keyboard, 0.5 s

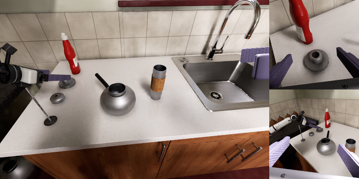R 170 81 158, -82 32 48, 56 29 78, 128. L -373 338 496, 27 56 78, 94 0 -33, 118. Base. Camera 417, 0 66 75, 100 0 0

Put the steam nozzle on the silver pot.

L> d8 f34 w15
